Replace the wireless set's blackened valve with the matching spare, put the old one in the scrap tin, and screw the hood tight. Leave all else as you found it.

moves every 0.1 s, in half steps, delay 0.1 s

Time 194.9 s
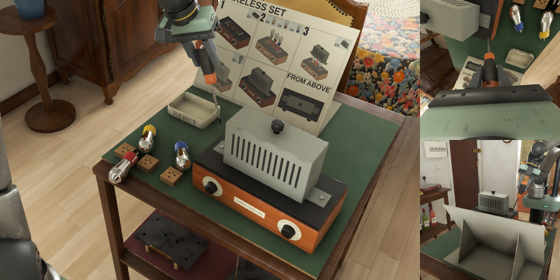C541 R506624457534592520412525540033e421553385

R538488421534530523500e541454419
R529500434527524521500e536468434
R519518459516514514500e525484465
R508532483506506506500
R501528497
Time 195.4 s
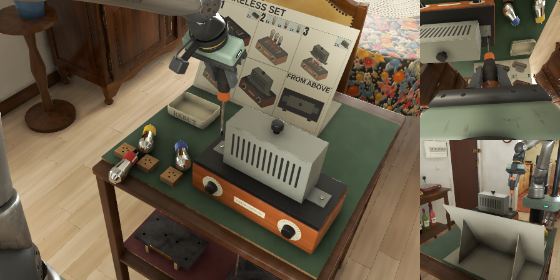C541 R513627442525591534419500559033e429546371

hold
hold
hold
hold
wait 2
R504512500
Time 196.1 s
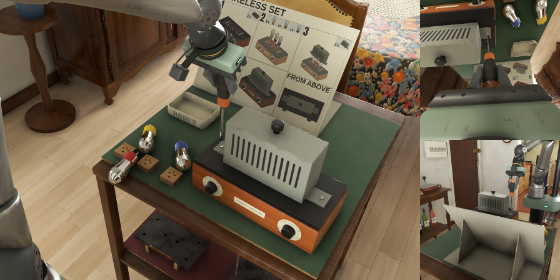C541 R513628442525591534419500559033e429546372

R511524498501500502500
R509524499
R503518498
R498510501
R500506500
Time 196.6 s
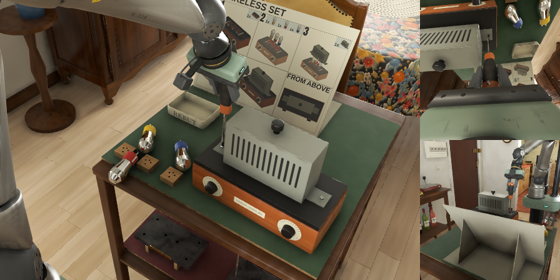C541 R515633442524591534419500559033e431547374

hold
R500506500
R498506501498500501505
R498506501495500503500
R497506499490500506500
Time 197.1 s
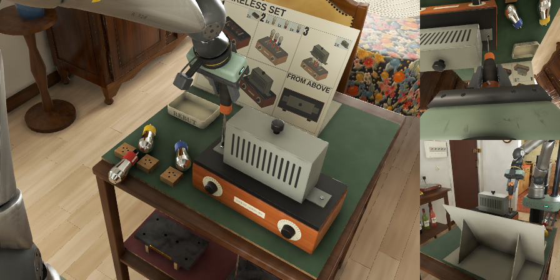C541 R515633442524591533419500559033e431547375

R498508497483500514500
R498508497477500517500
R498506497475500516505
R497506495473500517500
R498504497475500516500
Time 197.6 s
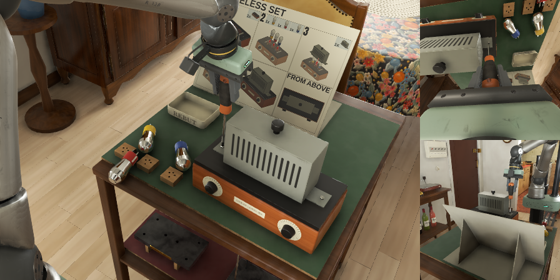C541 R514633441511598516419499559033e433553386

R501504497476500515500
R499504498480500513500
R501504497483500511500
R498504497490500506500
R499504498
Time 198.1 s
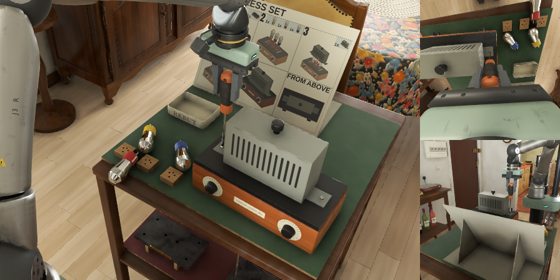C541 R514633441500600501419500559032e437559394

R499504498498500501505
hold
hold
hold
hold
R501504502498500501490
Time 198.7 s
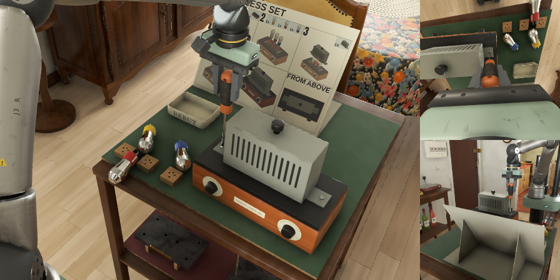C541 R514633441500600501419500559032e438559394

R500506504498492501500e499508510
R499506503500452500500e499504506
R498506501500410500500e498500501
R500506500500392500500e498500501
R500506500500386500500e498504504
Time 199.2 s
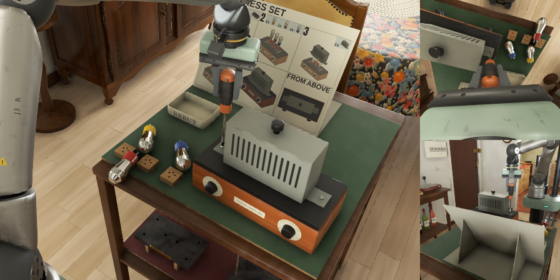C541 R514633441500600500400500506032e438560395

R500506500500386500500e498502501
R500506500500388500500e500500500
R500506500500386500500e498500501
R500506500502386499500e499500498
R500506500502386499500e501500497
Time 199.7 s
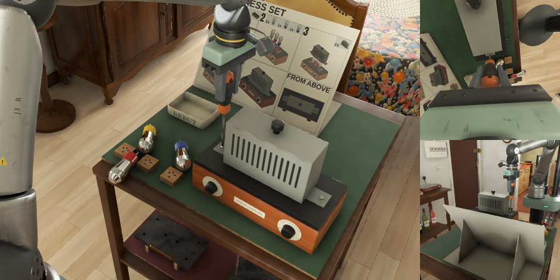C541 R514633441500600500448500415032e438560395

R501504502500394500500
R501494502499436498500
R500486500502486499500
R500486500502544499500
R498494501500590500500
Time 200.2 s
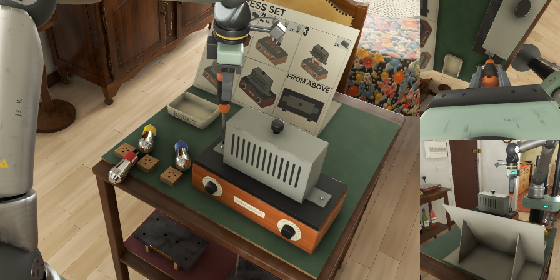C541 R514631441500600501480501402032e438559394

R498500501498608501500
R499500498498610501500
R500500500500612500500
R499500503500612500500
R500500500500612500500
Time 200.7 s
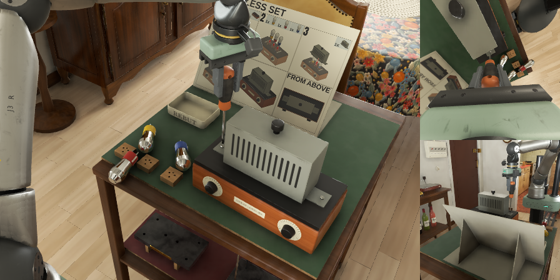C541 R514631441500600500405500470032e432567403

R500500500500612500500
R500500500501612502500
R501500502501612502500
R501500502498612501500
R500500500498610501500e496522519
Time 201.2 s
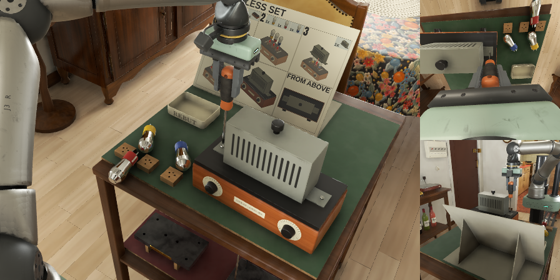C541 R514631441500600500429500571032e429576411

R500500500500612500500
R500500500500612500500
R501500502500612500500
R502500499500612500500
R502500499500612500500
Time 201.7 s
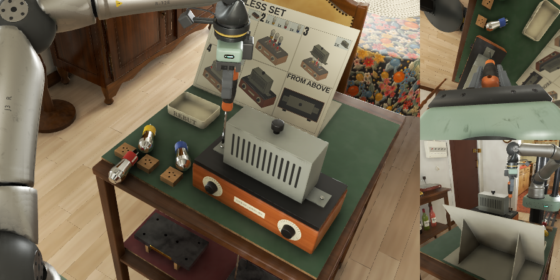C541 R514631441500600500529500596032e428584416

R500500500500612500500e501538521
R502500499500612500500e501526513
R502500499500612500500e500510504
R502502499500612500500e499504503
R500508500500604500500e498500501
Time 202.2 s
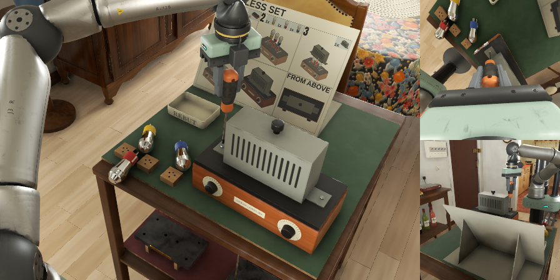C541 R515631441500600500598500520032e429589420

R500512500500564500500
R499514498502522499500
R500510500
hold
R501506502
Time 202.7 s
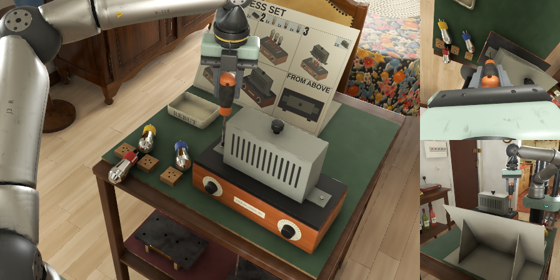C541 R514633441500600500600500491032e428590420

hold
R501506502500490500500
R501506502500450500500
R499506503500408500500
R498506501502390499500
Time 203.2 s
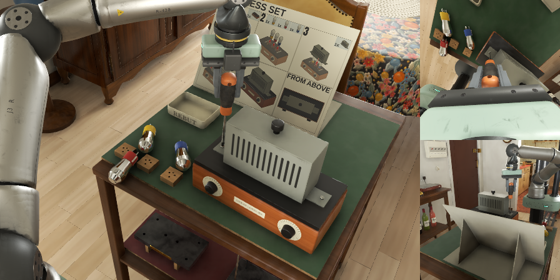C541 R514633441500600500596500527032e428586418

R500506500502386499500
R501506502500386500500e503470479
R501506502500386500500
R501506502500386500500
R500506500502386499500
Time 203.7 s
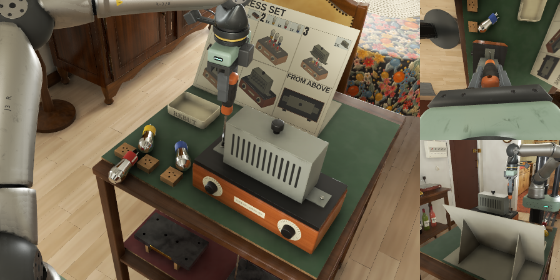C541 R514633441500600500522500598032e429577411

R500506500500386500500
R500506500500386500500
R500506500500386500500
R500506500500384500500
R500506500500384500500
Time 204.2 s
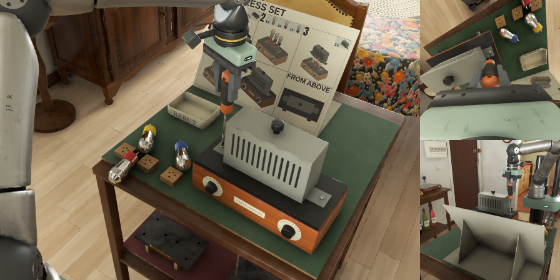C541 R514633441500600500424500565032e432567403

R500506500500386500500
R500506500500386500500
R502506499500386500500
R502506499500386500500
R501506502500384500500e510490489
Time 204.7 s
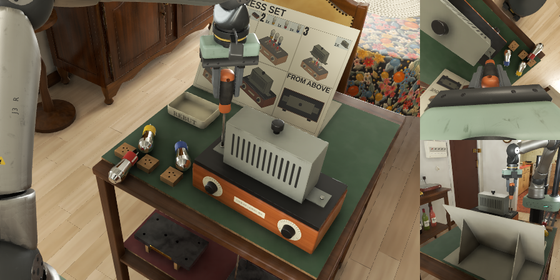C541 R514633441500600500407500464032e438560395

R501506502500384500500e499500503
R501506502500386500500e498502504
R500506500502386499500e503496493
R500504500502394499500
R501494502502434499500
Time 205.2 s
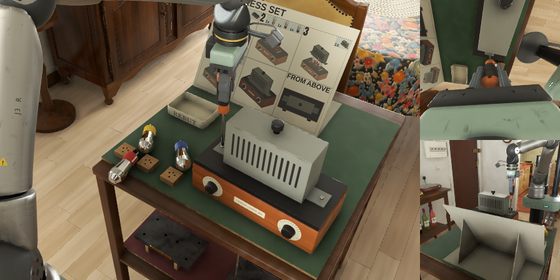C541 R514633441500600500477500403032e438560395

R501486502500484500500
R500486500500542500500
R500494500500590500500
R500500500500608500500
R498500501500612500500
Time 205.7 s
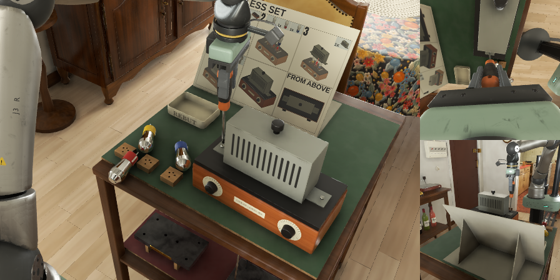C541 R514631441500600500442500418032e436561397

R500500500500612500500
R500500500500612500500
R500500500500612500500
R498500501498612501500
R500500500499612503500
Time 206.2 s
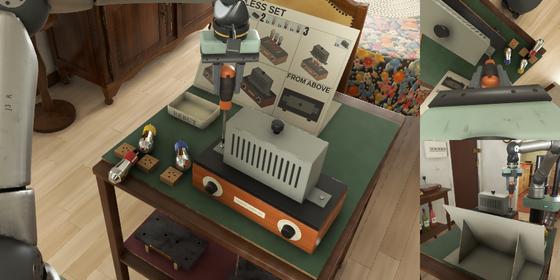C541 R514631441500600500400500502032e432568404

R500500500500610500500
R500500500500612500500
R501502502500612500500e495524518
R503502501500612500500
R502498499500612500500
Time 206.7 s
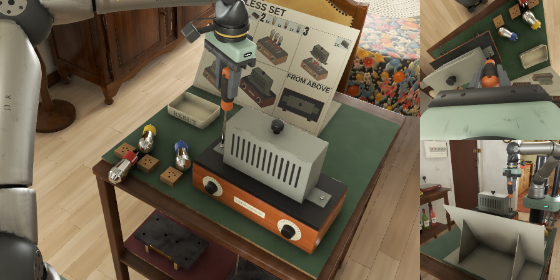C541 R514631441500600500465500594032e429578412

R498500501500612500500
R500500500500612500500
R500500500500612500500
R502500499500612500500e501536523
R502500499500612500500
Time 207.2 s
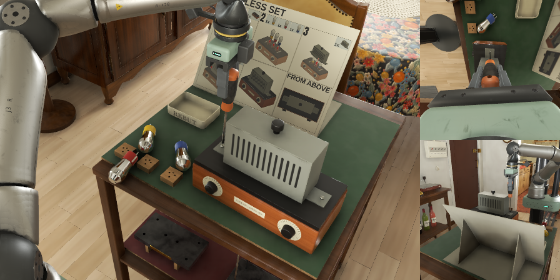C541 R514631441500600500566500575032e428587418

R500502500500612500500e500510504
R500504500500612500500
R500506500502604499500e497498499
R500512500500564500500
R499512498500522500500
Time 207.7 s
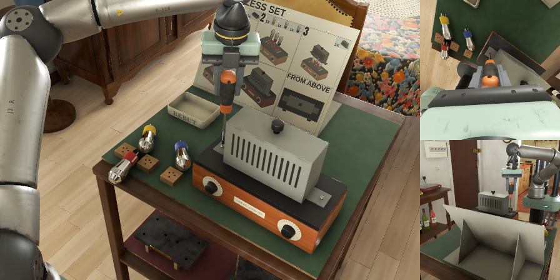C541 R514632441500600500600500493032e428589420

R500510500
hold
hold
R501506502500450500500
R501506502500402500500
R500506500502388499500
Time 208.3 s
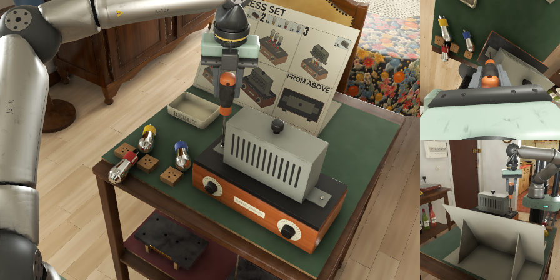C541 R514633441500600500599500516032e428586418

R500506500502388499500
R501506502500386500500
R501506502500384500500
R501506502500386500500
R500506500500386500500
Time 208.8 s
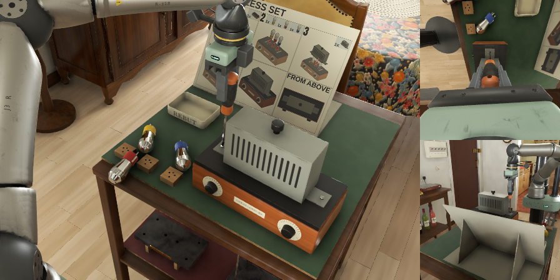C541 R514633441500600500543500590032e429577412

R500506500500386500500
R500506500501386502500
R500506500500384500500
R500506500500384500500
R500506500500386500500
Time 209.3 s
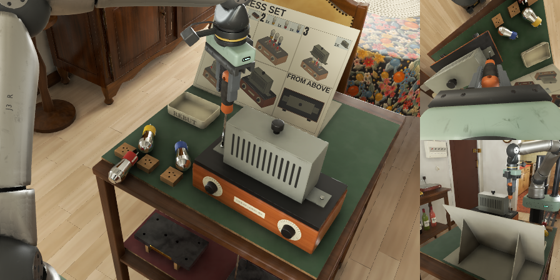C541 R514633441500600500432500573032e433566402

R500506500500386500500
R500506500500386500500
R500506500500386500500
R501506502500384500500e512488485
R500506500500384500500e506496494
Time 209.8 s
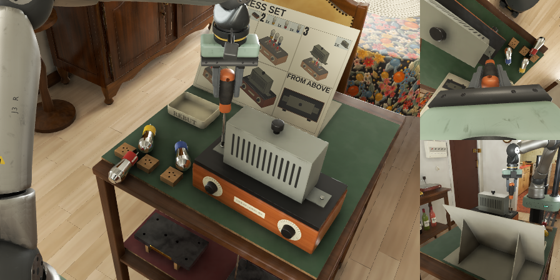C541 R514633441500600500401500485032e437561396

R501506502500386500500e502498496
R500506500500386500500e500500500
R500506500502384499500
R500504500502394499500
R503496501500434500500
